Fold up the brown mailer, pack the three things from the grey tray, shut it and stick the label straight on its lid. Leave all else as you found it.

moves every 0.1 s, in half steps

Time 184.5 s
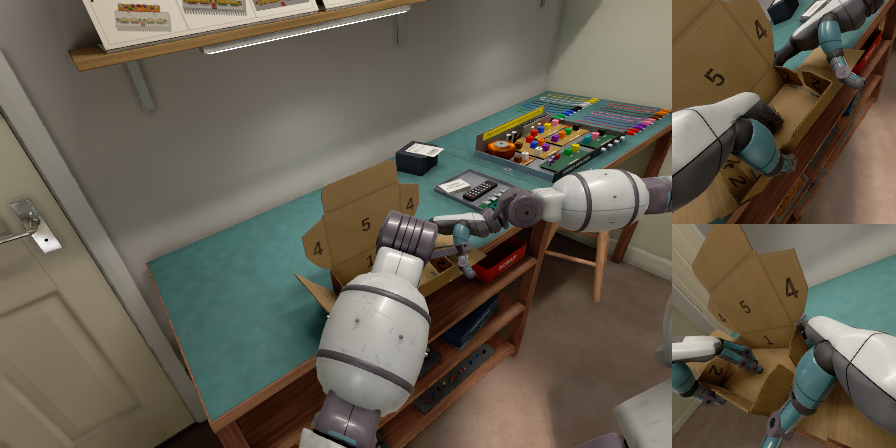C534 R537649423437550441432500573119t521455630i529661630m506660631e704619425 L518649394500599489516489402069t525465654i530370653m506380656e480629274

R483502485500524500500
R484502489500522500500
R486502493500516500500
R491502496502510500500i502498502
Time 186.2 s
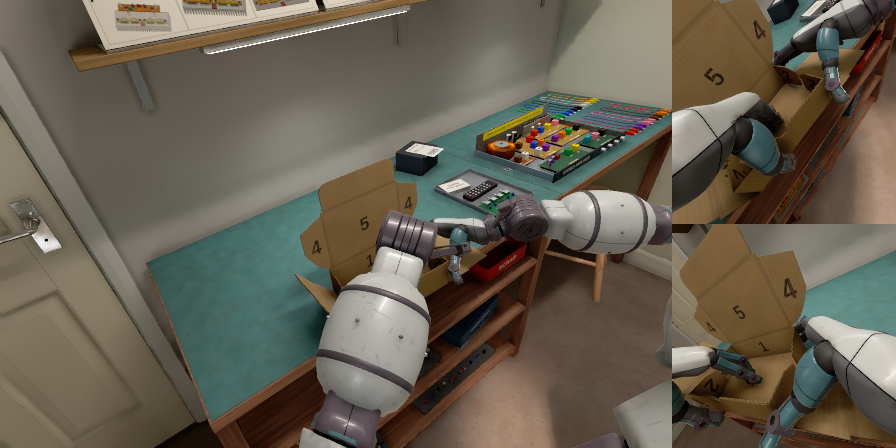C534 R534649424428550452445500583119t522459633i530657633m506653637e702634412 L518649394500599489516489402068t525464654i530370653m506380656e480629274

R496502511t499503502
R498502511500498500500i500498502
Rt500505503m500498501
R497504507i500498501m500498501
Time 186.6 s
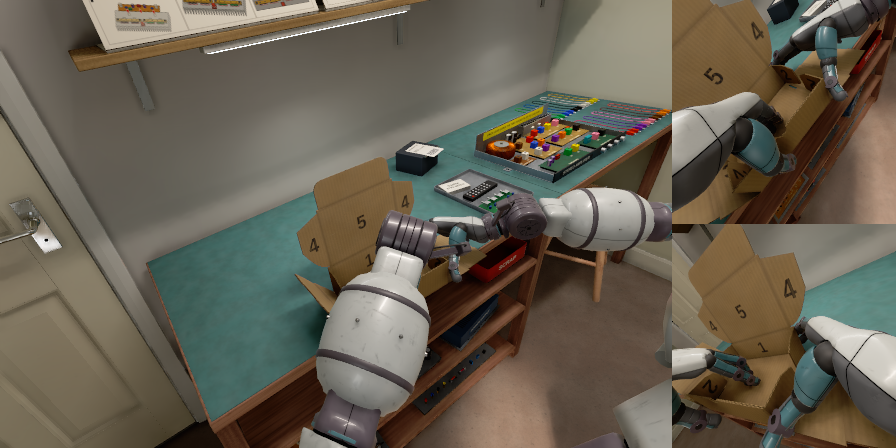C534 R534649425428550451444500583119t521460634i530655635m506652639e702632414 L518649394500599489516489402068t525464654i530370653m506380656e480629274

Rt501504503i500497502
Rm500499501
hold
Rt500504502i500498502m500499501
R498502500
R500502498m500499501
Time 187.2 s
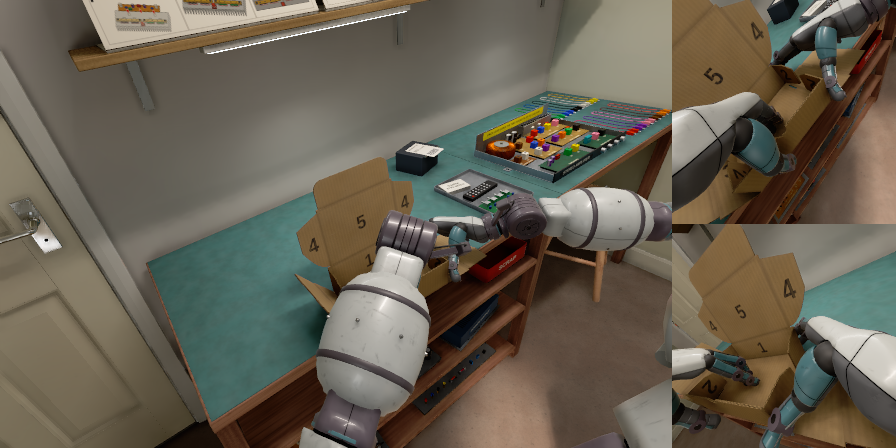C534 R534649426428550451444500583119t521462635i530654636m506650640e702632414 L518649394500599489516489402068t525464654i530370653m506380656e480629274

R499502496t501504503i500497502
R499502494
R499502494
Rm500499501
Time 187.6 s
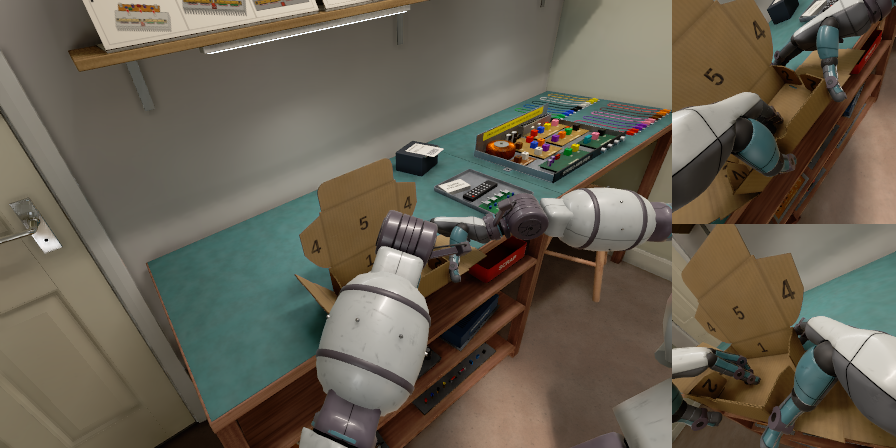C534 R535649425428550451444500583119t520464637i530653637m506649641e703632414 L518649394500599489516489402068t525464654i530370653m506380656e480629274

R497504496
Rt501502501
hold
hold
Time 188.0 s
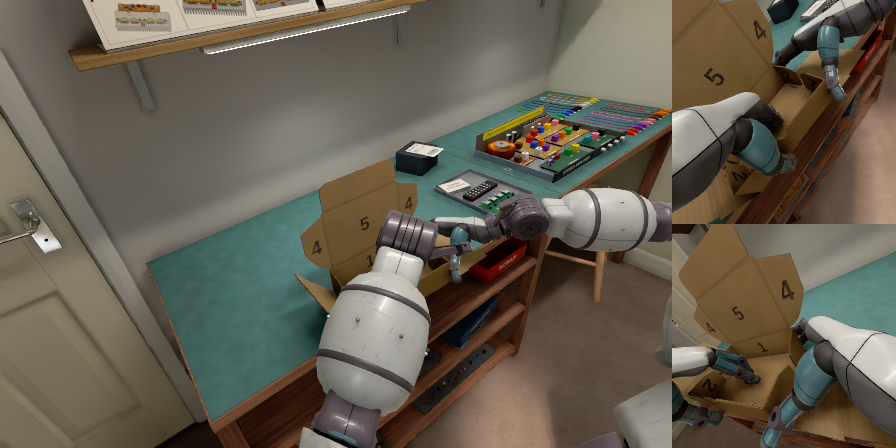C534 R535649425428550451444500583119t520464637i530653637m506649641e703632413 L518649394500599489516489402068t525464654i530370653m506380656e480629274

R497504496
R499504494
R501504494
R499504494
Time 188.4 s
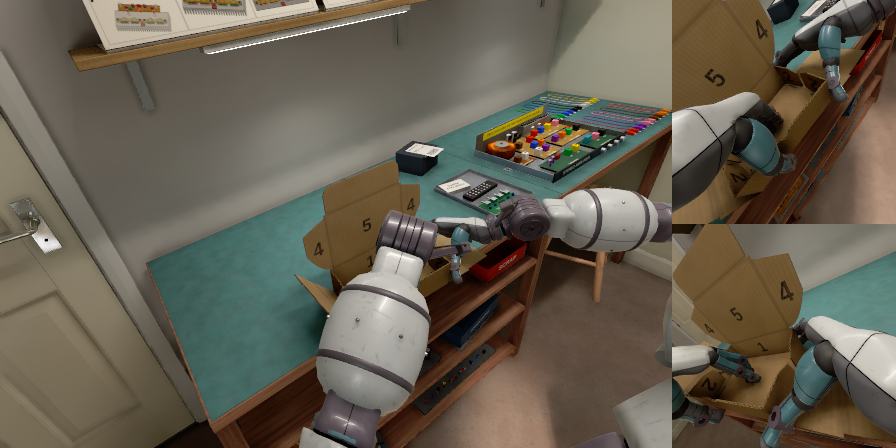C534 R535649424428550451444500583119t521465637i530653637m506650641e704632413 L518649394500599489516489402068t525464654i530370653m506380656e480629274

Rt501503502i500497502
R497502496
Rt501504503i500496502m500497501
R497504496
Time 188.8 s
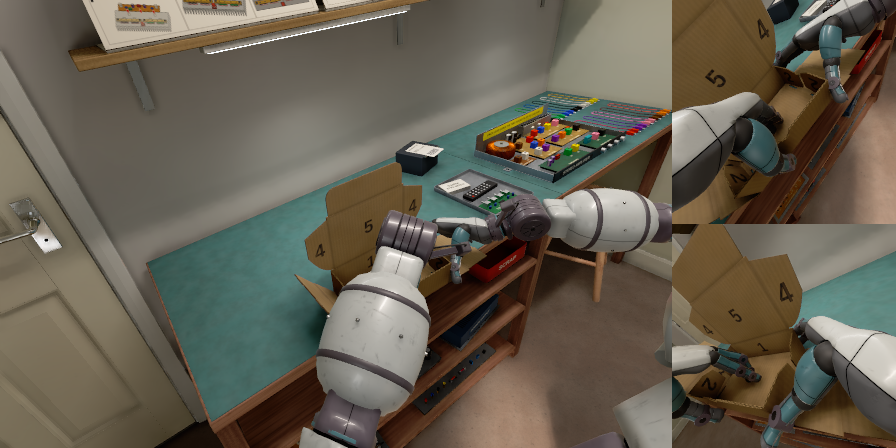C534 R535649424428549451444500583119t520467638i530651638m506650641e704632413 L518649394500599489516489402068t525464654i530370653m506380656e480629274

Rt501504503i500496502m500496501
Rt501504503i500496502
Rt501505503
R498504498t501505503i500495503m500496502
R498504498500498498500t501505503m500495502
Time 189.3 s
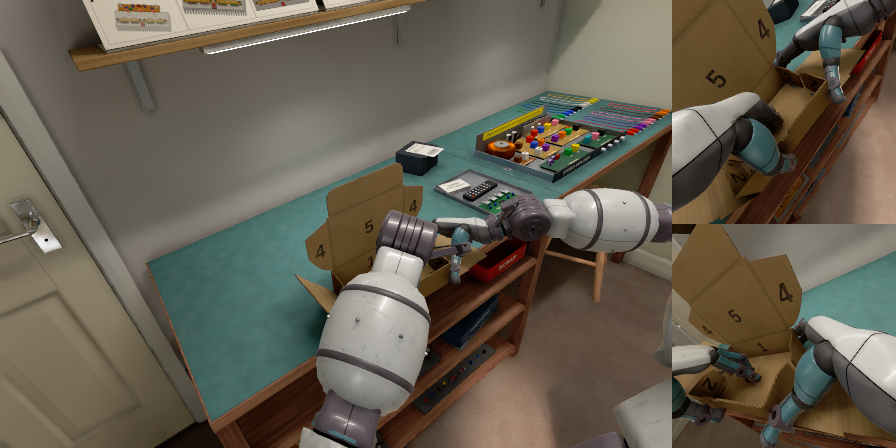C534 R535649424428549451444500583119t521469641i530650638m506649641e704632413 L518649394500599489516489402068t525464654i530370653m506381656e480629274

R500504498t501505503i499494503
R502504498498496498500t500505503e503482514
R502504498498496500500t500505503i500494503m499495502e503480516
R500504498500496500500t500505503i500493504m499494502e502486512
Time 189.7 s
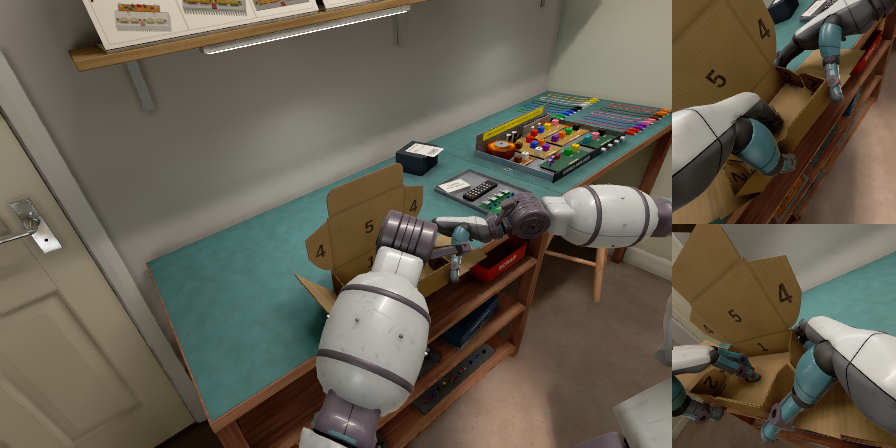C534 R536649424429550450442500582119t521473643i530649639m506648642e705629416 L518649394500599489516489402068t525464654i530370653m506381656e480628274

Rt500505502i500493504m500494502
R499504496t500505502i500492504m500493502
Rt499506503i500490505m500492503
Rt499508504i500488506m500490504
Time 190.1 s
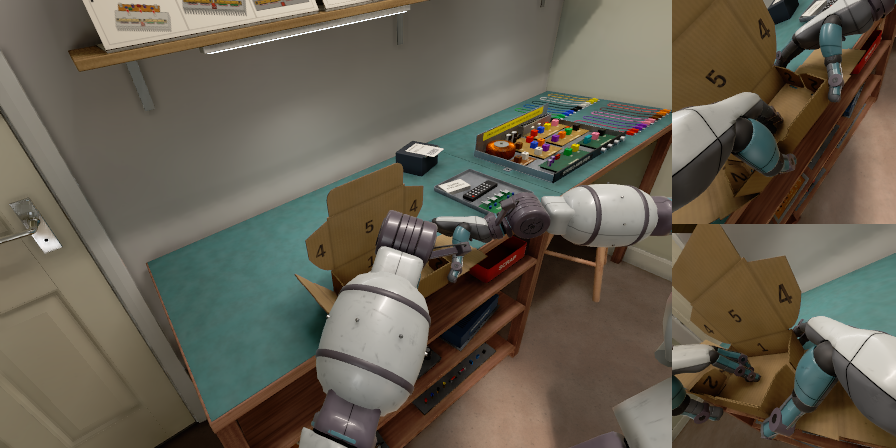C534 R536649424429550450442499581119t522477645i530647640m506647643e705629416 L518649394500599489516489402068t525464654i530370653m506381656e480628274

Rt499509503i500488506m500490504
Rt500510503i500488506m500490504
Rt499511503i500487506m500490504
Rt499512504i500486507m500489504 L499508496t496503500i499502501m500499499
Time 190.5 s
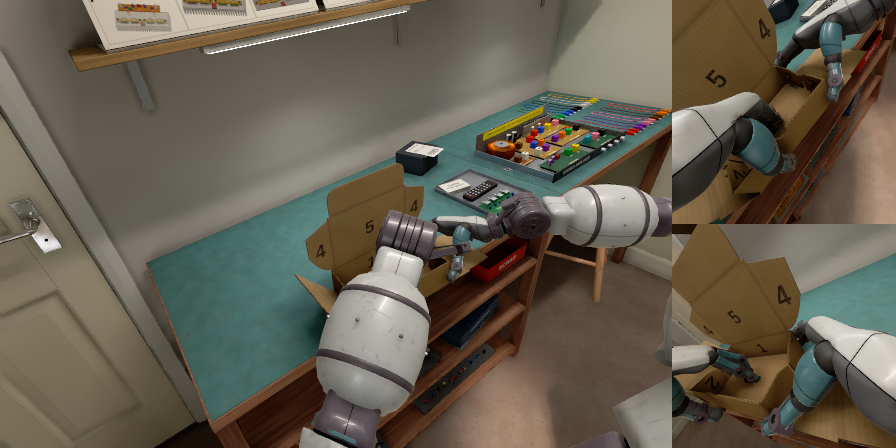C534 R536649425429549451443499582119t522479646i530645642m506645645e705629415 L518649394500599489516489402068t525464654i530370653m506381656e480628274

R497506495i500486506 L503486493t496501499i499506501m500503498
Rt499509503i500488505m500491503 L503456493i500509501m500507499
R498504498t499508502i499492503m499494501 L498418492t499501500i500509500m500510499
Rt499507502i499495502m499496501 L492398489t499502500i500506499m500511500
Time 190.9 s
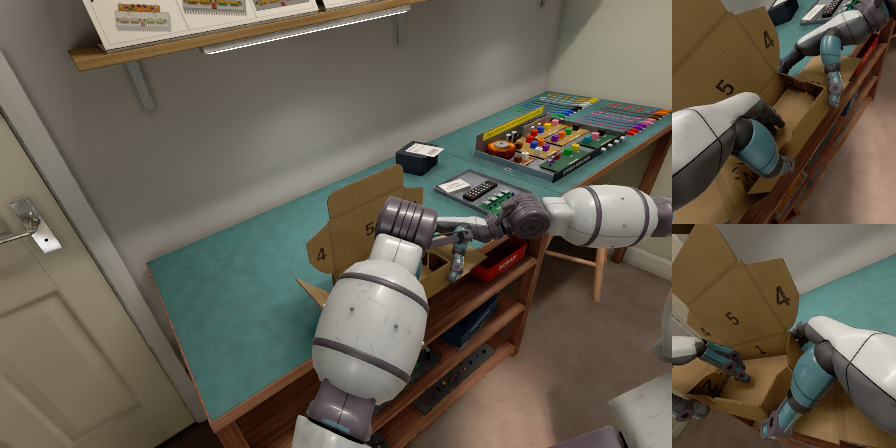C534 R536649424429549450442499581119t521476645i531642644m507642647e705629416 L518641393501599486516486402060t522465653i530381656m506388655e477626277

Ri499496502 L487390486t500503500i500507499m500511500
Rt500510503i499494503m499495502 L481402487498504500500t500501500i500508500m500511500
Rt501509503 L470440494502514500500t500501500i500510500m500511500
L459478498506524499500t500501500i500510500m500511500
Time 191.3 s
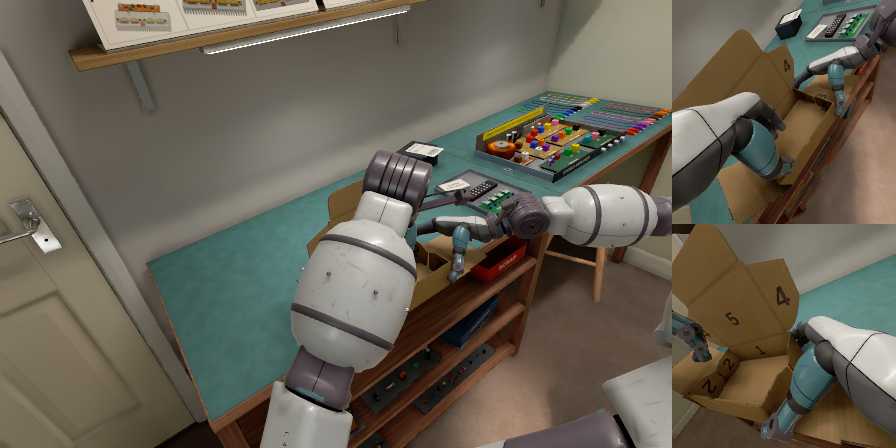C534 R536649424429549450442499581119t521476645i531642644m507642647e705629416 L514621391500599487511487402051t522468653i530390655m506401654e472618281

Rm499494502 L453496499507530496500i500511500m500511500
Ri499494503 L453496501509530496500i500511500m500511500
L456496503510528498500i500511500m500510500
R500506498m499495502 L455496501510528498500t500499500i500511500m500505500
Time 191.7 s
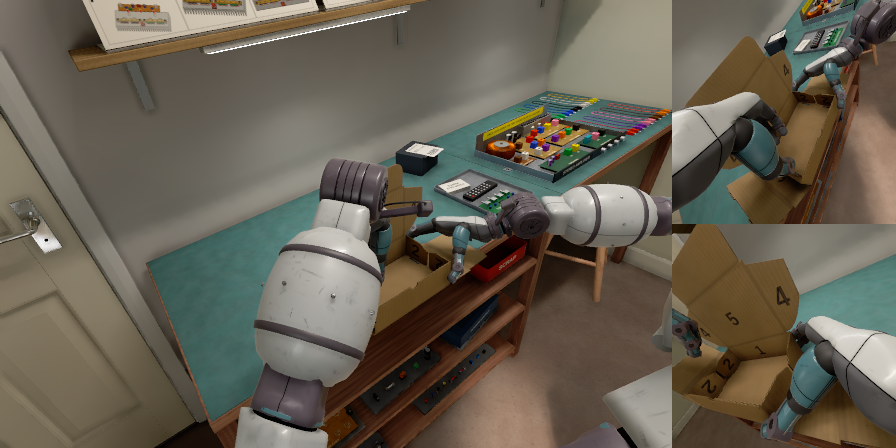C534 R536649424429550450442499581119t521476645i531643644m507641647e705629416 L505620391500600493490493401038t522468653i530404655m506415655e470614272

L455496499510530498500i500511500m500504500
L453498497510530498500t500498500i500511500
Ri499494503 L447502488511528496500t500498500i500506500
L441504481513526495500t500501500i500501500
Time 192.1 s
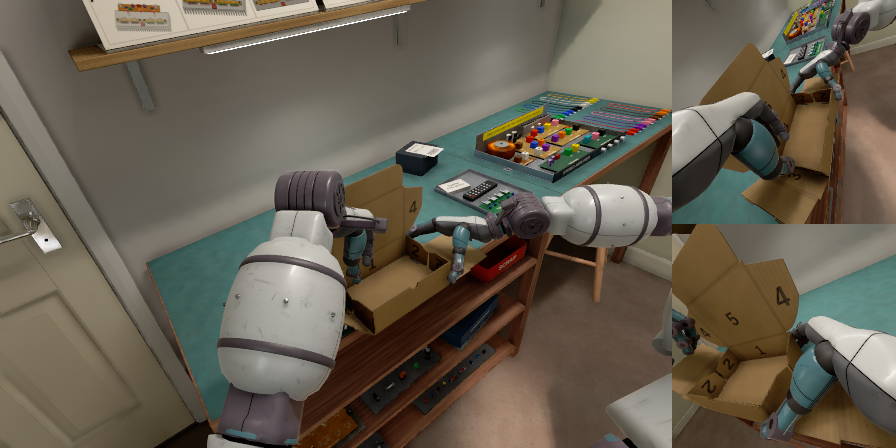C534 R536649424429550450442498581119t522476645i531643645m507642648e705629416 L496620391500600499471499404029t522467653i530416655m506419655e468611264

L439506471515524495500t500496499i500503499m500502499
L438508468517524493500t500499500i500502500m499500500
L436508466517526493500t500498500i500503500m500501500
L436508468517526493500t500494499i500505499m500502500
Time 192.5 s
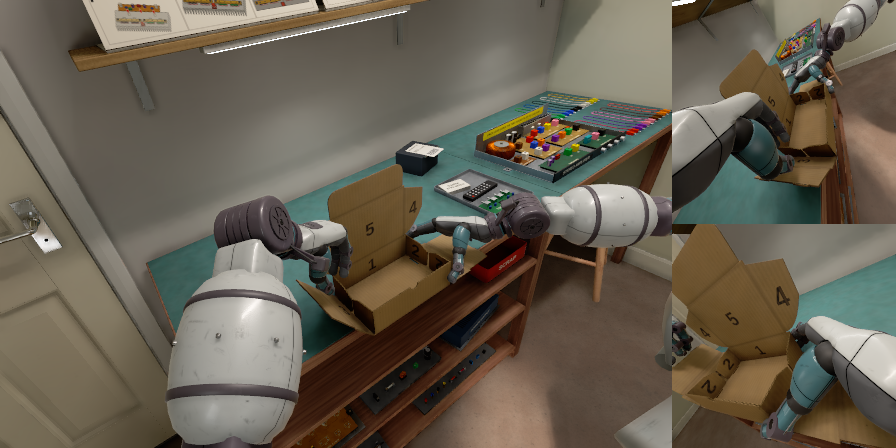C534 R536649424429550450442498581119t522476645i531643645m507642648e705629416 L482621384506599512452514413026t522465653i529419655m505419654e469609251

L436508468515526493500t500500501i501500500m500499500
L436508468515524493500i500499500
L437508470515524495500
L442512473517524493500t500501500
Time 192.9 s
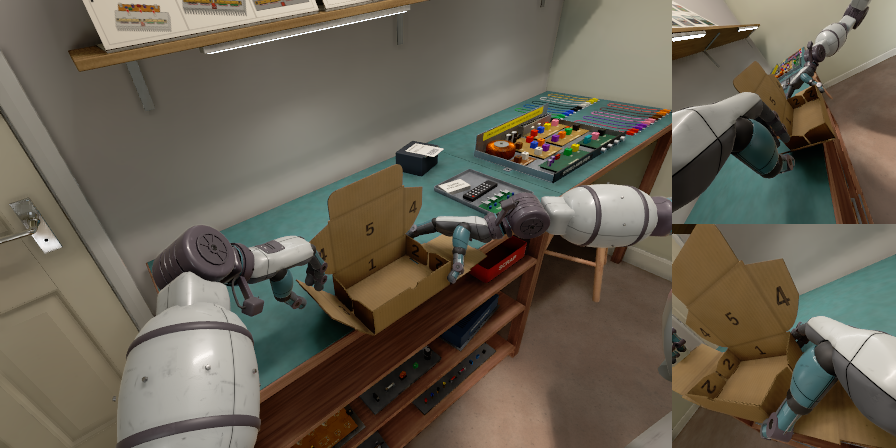C534 R536649424429550450442498581119t522476645i531643645m507642648e705629416 L469622377514596523438526426025t521465654i530419654m506419654e471610246

L449520478517524493500
Rt500510503i499495502m499496501 L459532488516524491500
L472546502516522489500
L484556509516518487500
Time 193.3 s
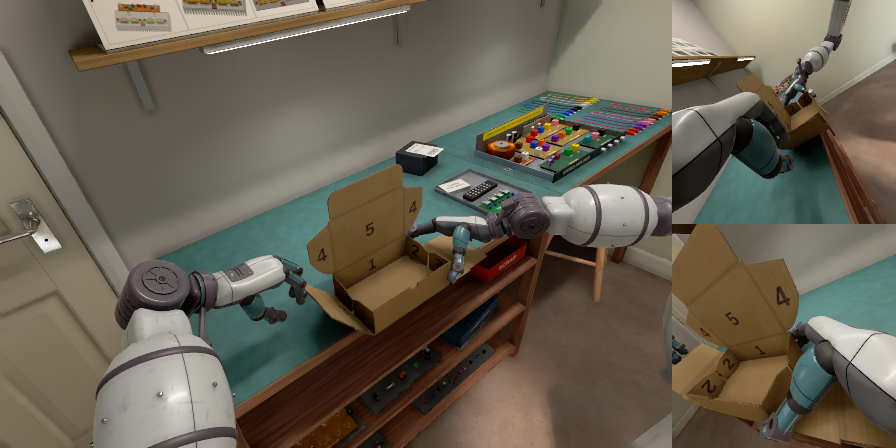C534 R536649424429550450442498581119t522477645i531643644m507642648e705629416 L461627375526591532429541442026t521465653i530419654m505419654e474616250

L492552512512514487500
L496538509508510490500
L497518507
hold
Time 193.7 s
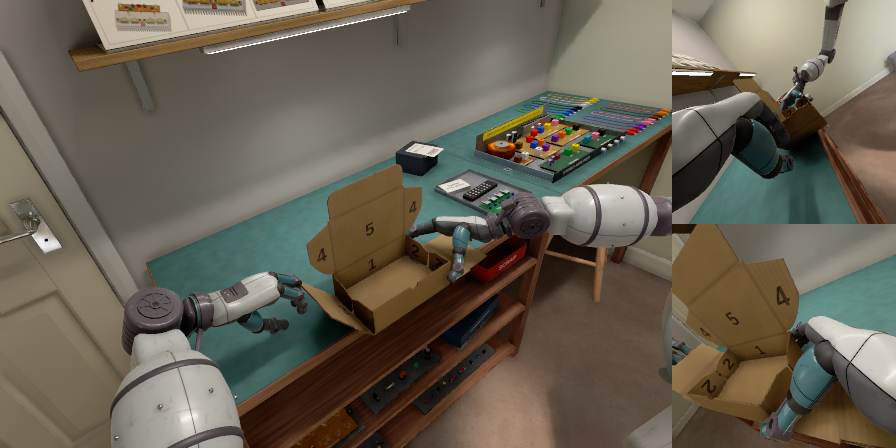C534 R536649424429550450442498581119t522477645i531643644m507642648e705629416 L460635377535586537429550451026t521465653i530419654m505419654e477622255

hold
hold
hold
hold
L500500498
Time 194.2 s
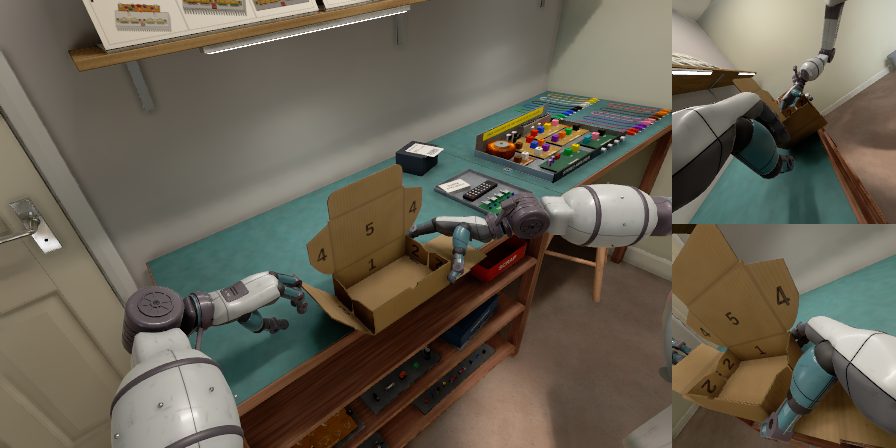C534 R536649424429550450442498581119t522477645i531643644m507642648e705629416 L460635377535587536428549450026t521465653i530419654m505419654e477622255

Rt499510504
hold
hold
L513498504
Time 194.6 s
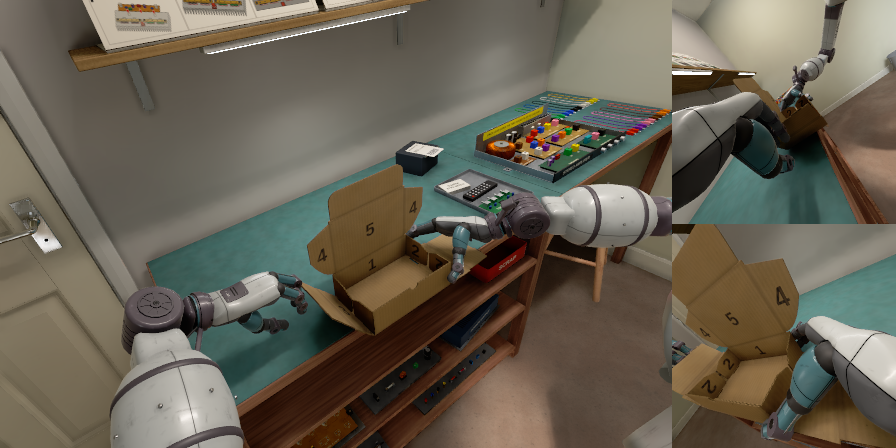C534 R536649424429550450442498581119t521476645i531643644m507642648e705629416 L460635376534587536428549450026t521465653i530419654m505419654e477622255

Rt501512504 L526494505500498502500
L540488508498496502500
L551486510498496502500
L555486511498496502500e503498483
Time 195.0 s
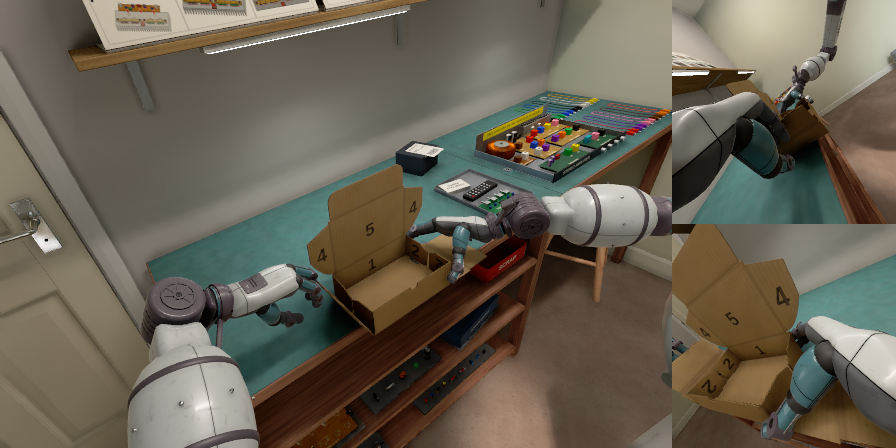C534 R536649424429550450441498581119t521477645i531643644m507642648e705629416 L469633378532588536429547448026t521465653i530419654m505419654e478622252

L554484514496496503500
L551480518495498505500
L552482526493500507500
L556492536495502507500m500489504
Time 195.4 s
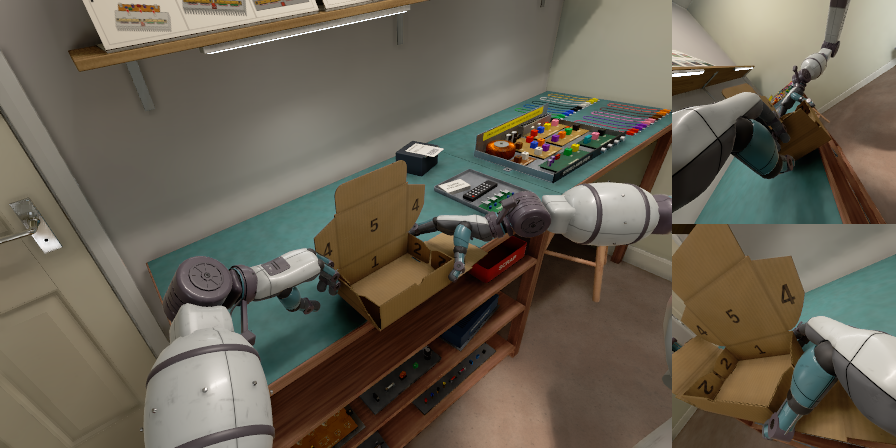C534 R537649425429550450442499581119t519477645i528646643m506643647e705628416 L478627381528590535429543445019t521465653i530420654m506431650e477621251

Rt502508503i501491505m500493502 L557502540m500487505
L552516536m500481506
L534514526496502503500m500485504
L515508511m500490502
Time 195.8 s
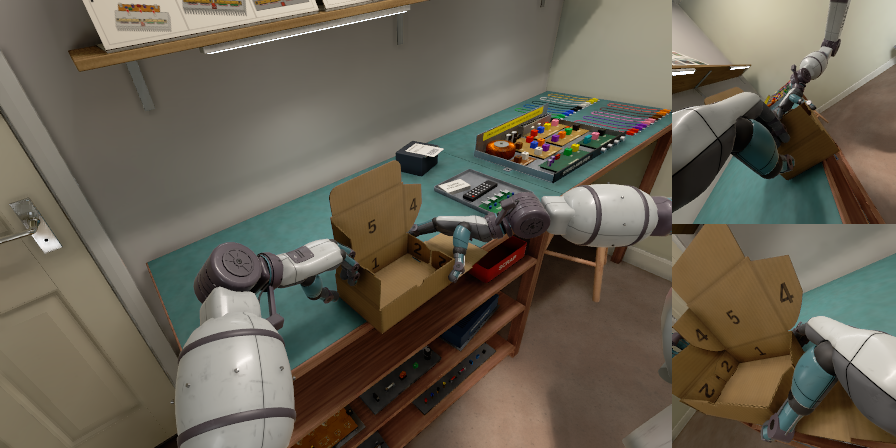C534 R536649425429550450442499582119t520475644i529645644m506641648e705629416 L486628387527590534428542445025t521465653i530419654m506419654e478623255

Rt500511504i499492503m500495501
hold
hold
L511506506496498503500
L520508508496496503500m500491503
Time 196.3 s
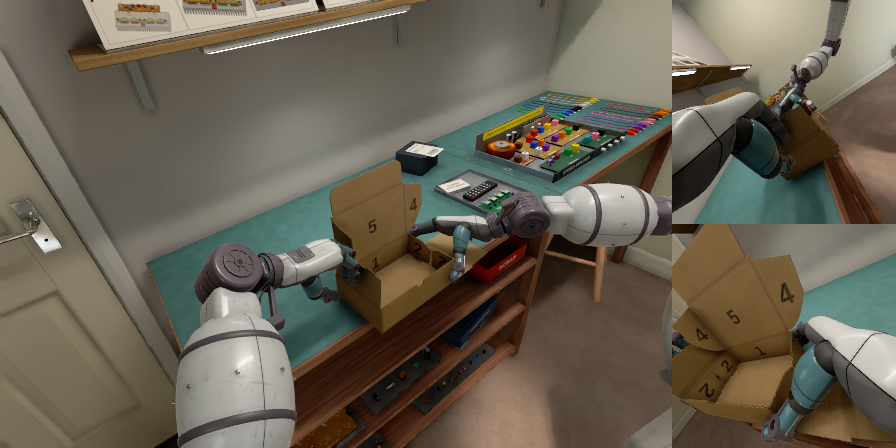C534 R536649425429550450442499581119t520475644i529645644m506642648e705628416 L486628387527590534428542445025t521465653i530419654m506420654e478623255

L527514513495496505500
L530520518493496507500m499489503
R495506495498498498500 L526520517491498508500m499489503
L517512513493500507500
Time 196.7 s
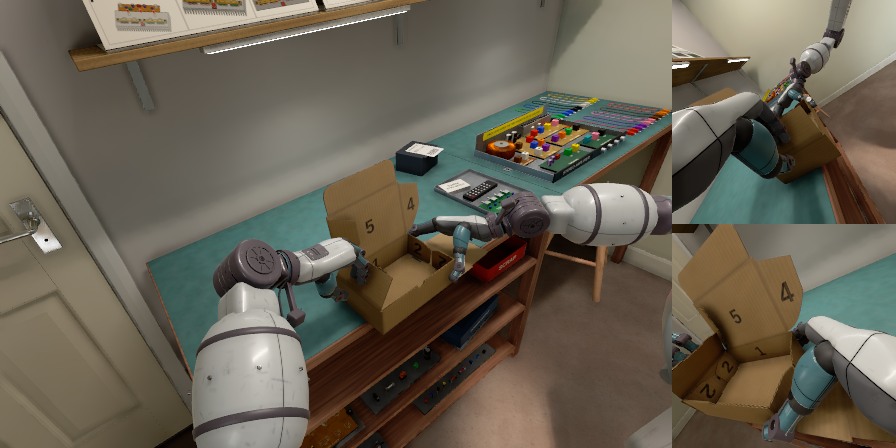C534 R536649425429550450442499581119t519475644i529645644m506642648e705628416 L491631390523592532429538441026t521465653i530419654m506417655e478624256

L509508506
Lm500494501
Li501498501m500496501
Li501497501m500497501
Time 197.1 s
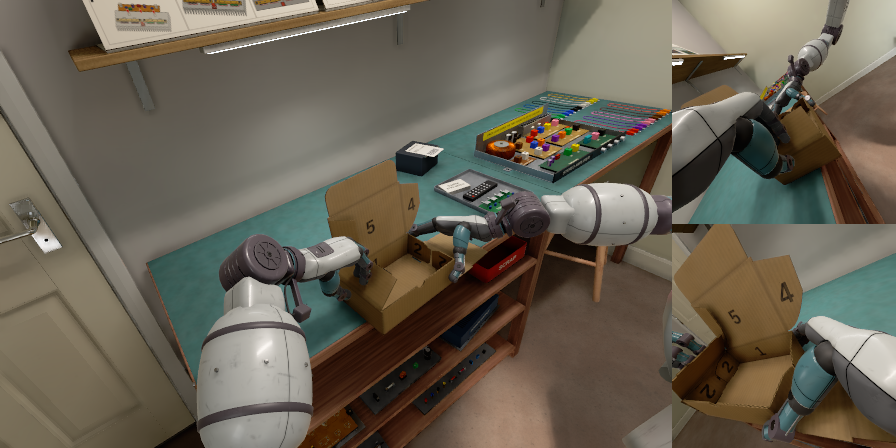C534 R536649425429550450442499581119t519475644i529645644m506642648e705628416 L492631390520593531428535440027t521465653i530421654m506414656e478623257

L502506502498502500500m500498501
Rt503511504i499494503 L509512504495502505500m500499500
L517520505490500510500i500496501m501500500
L522532506489500515500i500495501m500501500
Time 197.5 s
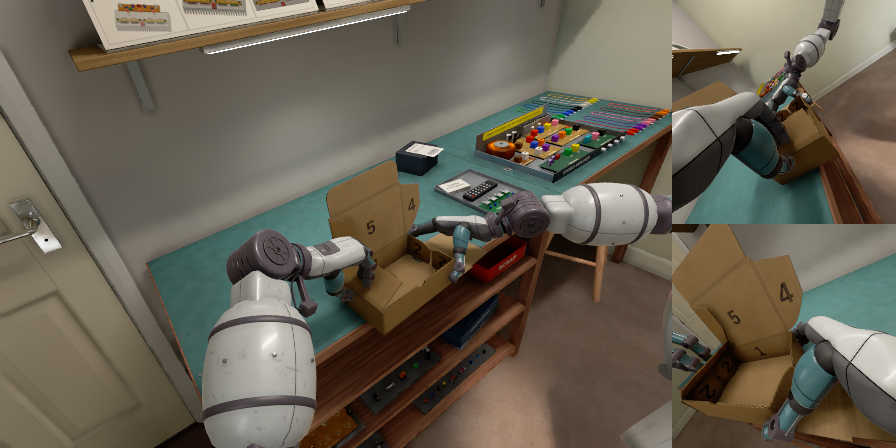C534 R536649425430550449441499581119t520475644i529645643m506642648e705628417 L494633391516595527426529439027t521465653i530421654m506414656e477623258

L520542506487500517500m500504499
L515550505485500517500i501495501m500504499
L511554506485500517500i501495501
L507552507484500520500m500502500
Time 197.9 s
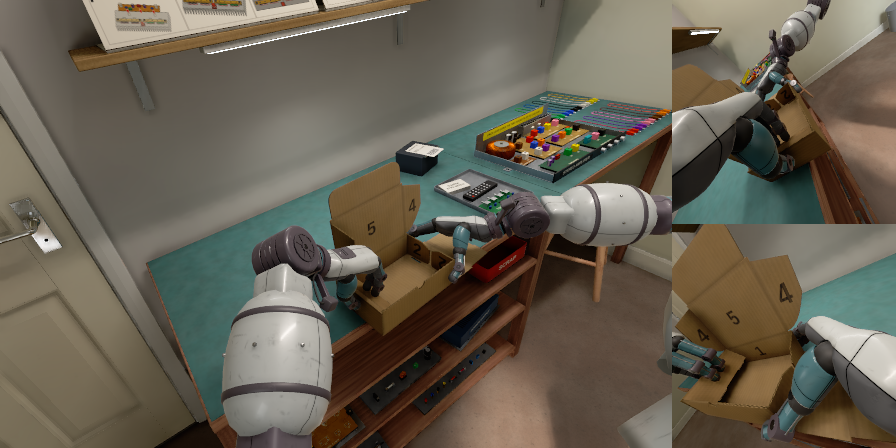C534 R536649424430550449441499581119t521475644i529646643m506642648e705628417 L497643392504598517424514437028t521465653i530415655m506417655e476622261

L505548505484500520500i500500501
L503540504485500517500i500501500m500503499
L503530504488500513500i500503500
L500518502493500507500i500503499
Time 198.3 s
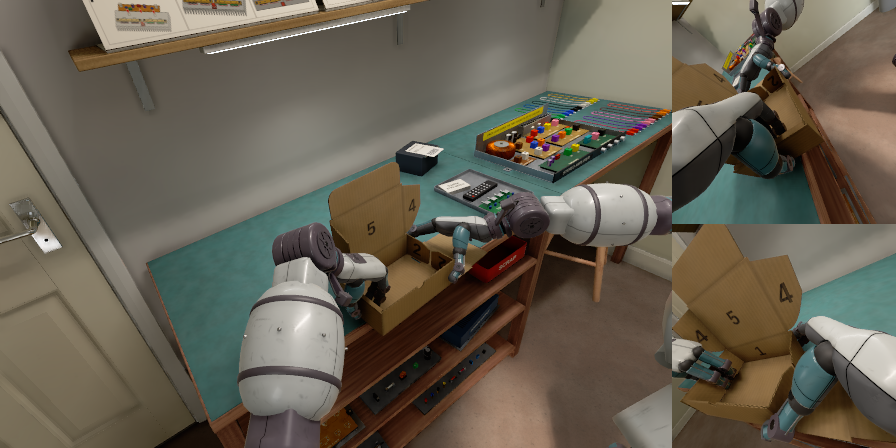C534 R536649424430550449441499581119t521475644i529646643m507642648e705628416 L497649392494599508423501436028t521466653i530416655m506418654e475622266

Rt500512505i498493503
Li499502499
hold
Lm500501501
Lt500494499i500504499m500501500
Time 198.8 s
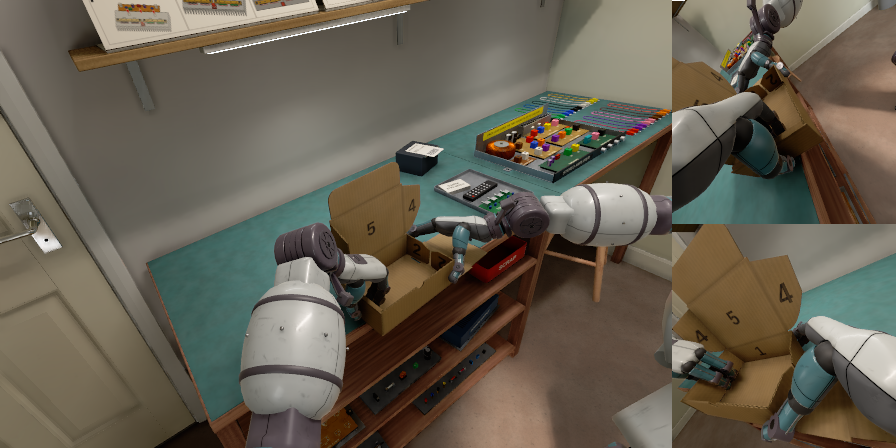C534 R536649424430550449441499581119t520475645i529645643m506642648e704628417 L497650392493599507423499436027t521466653i529418655m506419654e475622267

L496502499502500498500t502480494i500512496m500505498
L493502497505500495500t503468489i500520494m500509496
L491504494508498490500t504466487i500520493m500511496
L491504494510498488500t503470488i500515495
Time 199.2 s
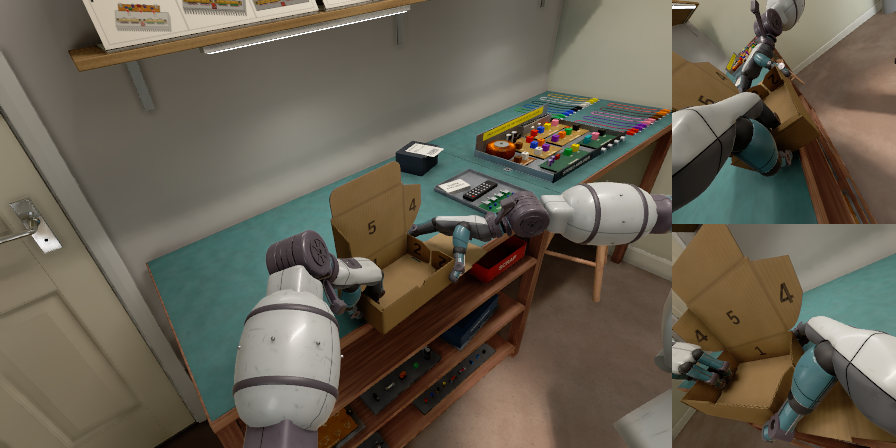C534 R536649425430550449441499581119t519475644i529646643m506642647e705628417 L495651391497599511424505436004t522453650i530430651m506428651e476623263

L493502495508500490500t503474490i500512496m500505499
L495500495507500493500t503475490i499514495
Rt502513505i499494503m501494502 L495500497t503475490i499516494m501507498
Lt503474489i499518493m501509497
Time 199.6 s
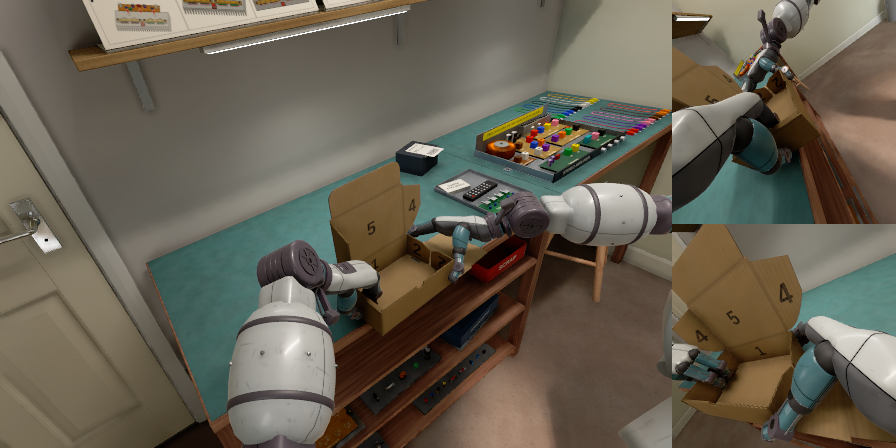C534 R536649424430550449441499581119t520475645i529646643m507642648e705628417 L495651391502599515424511436003t522452651i530429653m506427652e477623260

Lm501510496
hold
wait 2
Rt499506502i499497501m500497501 L500502500498500502500
Rt500499500i500500501m500499500 L500504502495500505500
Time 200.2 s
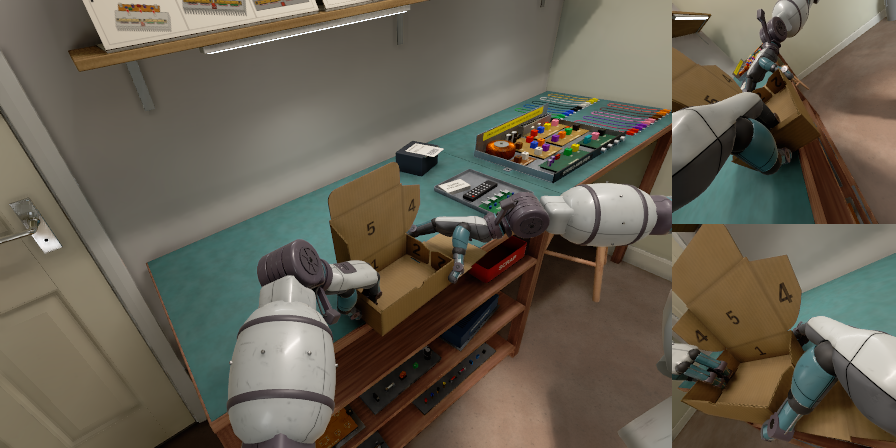C534 R536649424430550449441499581119t521475645i529646643m507643648e705628417 L494651391501599514424510436003t522452651i530429653m506427652e477623260

Ri500501500m500501500 L500506502491500508500m500511495
R500502500t497499499i500500499m500501499 L500506502490500510500
R507498507t501500499i500500499m500501499 L500508502492500510500
R517492515500498498500t500499499m500501498 L498508500494500509500
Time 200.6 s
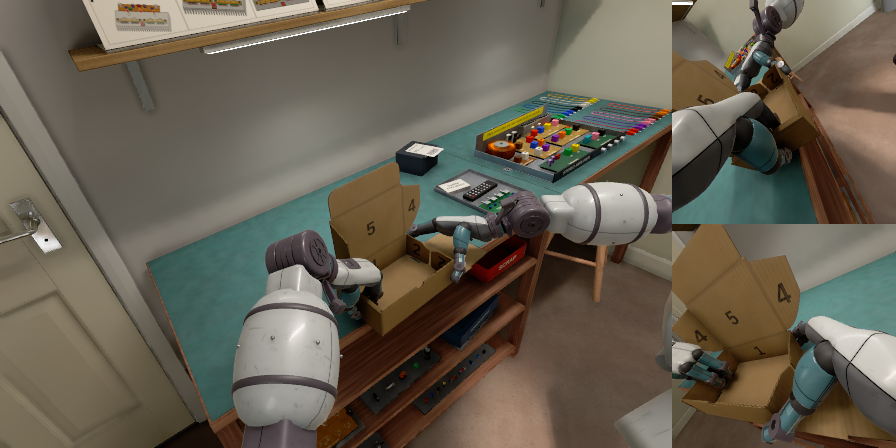C534 R537649425430550449441500581119t520473643i529648642m507645647e705627417 L495651391494599509424501436003t522452651i530429653m506428652e475622263

R529482525500496500500t500495497i500505496m500505495 L498508500
R535476532500496500500t500491495i500506494m499509492
R538476535500496500500t501492496i500504496m499507494
R537476533500496500500t501495497i501501499
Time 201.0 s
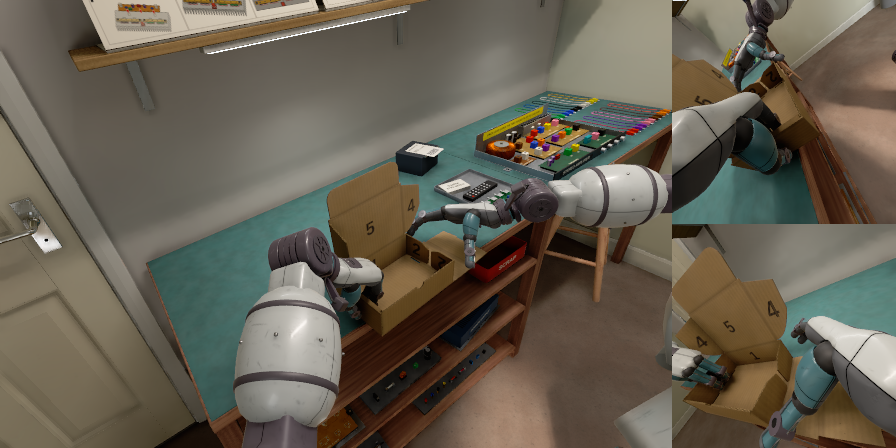C534 R544644431431550447439500579119t521464639i529653637m507652639e711617422 L495651391493599508424500436003t522453651i530430653m506428652e475622264

R532480528498496500500
R523486522m499500500
R511492514500498500500i500499501
hold
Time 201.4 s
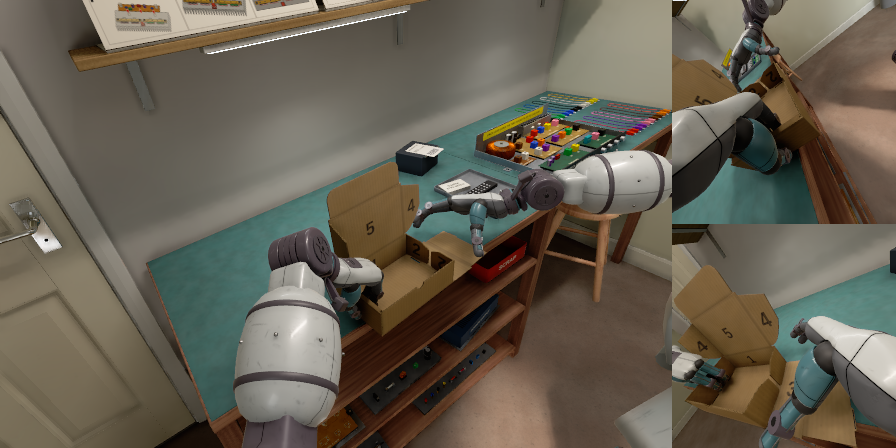C534 R549641435432550446437500578119t521463638i530652638m506652639e716608425 L495651391493599508424500436003t522453651i530430652m506428652e475622264

hold
Li500517494m501511495
R500500502t500501501i500498501m500498501
R507498505506494501500t501506503i500494504m500495504
R514494507512488500500t501509505i500491507m500492507
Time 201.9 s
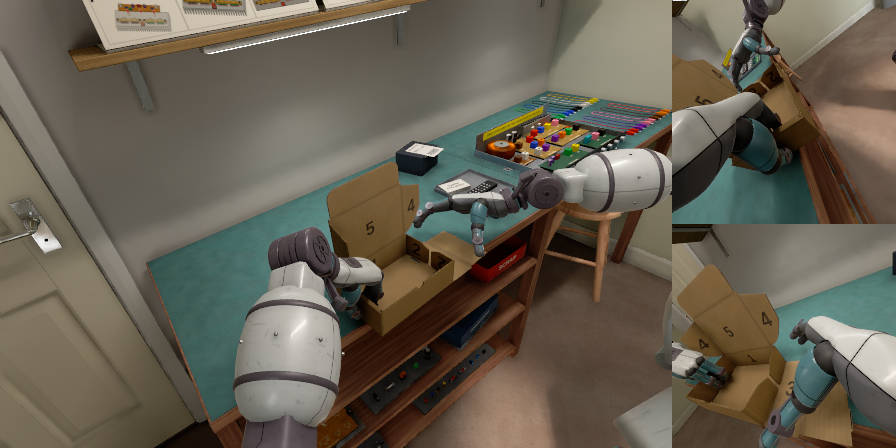C534 R550641436434551445435497576119t521466640i530648641m506649641e716607426 L495651391493599508424500435003t522453651i531430653m506429652e475622264

R521488514520480500500t500511507i500489509m500490509
R526486515525476501500t500508505i500489508m500489508
R528484519527474503500i500489507m500488507
R528484517529472502500t500502501i500489506m500488506 Lt502473489i498516494m501512494
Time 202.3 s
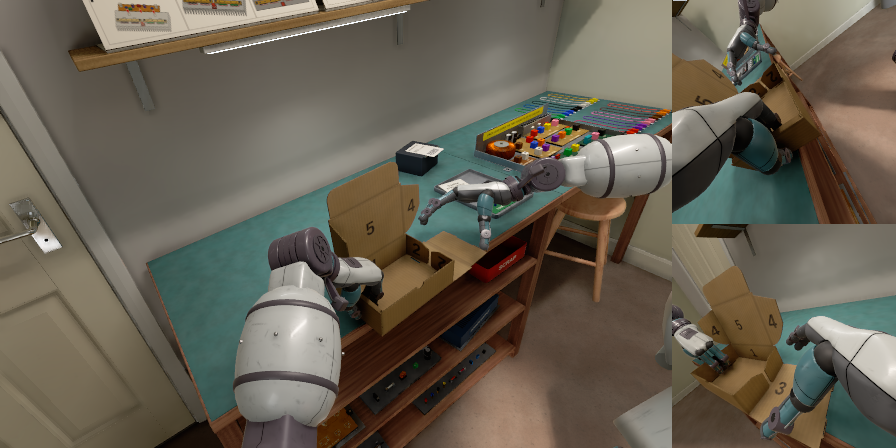C534 R556639439443561445423484562119t522476646i530635651m506636652e719599429 L495651391493599508424500435003t522453651i531430653m506429652e475622264

R528484519529472502500t500504502i500489505m500488504
R528484519529472502500t500507504i500489503m500489502
R528484519527472501500t500508505i500489502m500489501
R528484519527472501500t500509505i500491500m500489500
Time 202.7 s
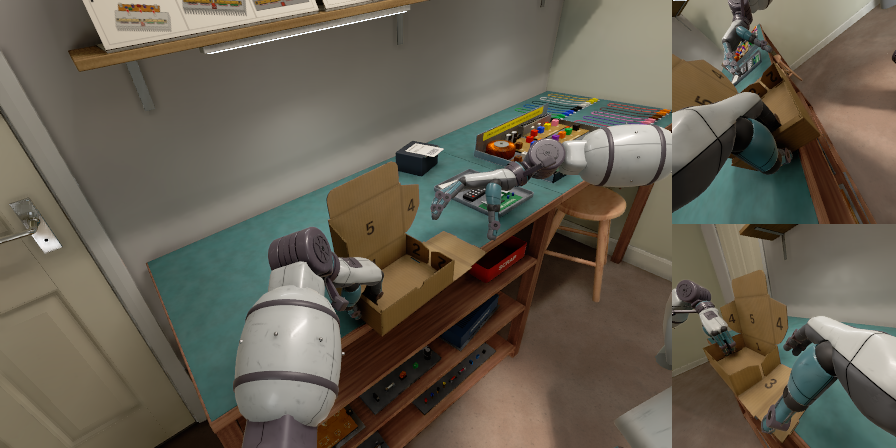C534 R563635443453571448413472541117t521483651i530621655m506622655e720599428 L495651391493599508424500436003t522453652i529430653m507429652e475622264

R528484517529472500500t500510504i500491500m500489500
R526484517529472502500t500512502i500491500m500489500e499490506
R526484519527472503500t500512501i500490500m500489500
R526484519527474501500t500510500i500490500m500489500
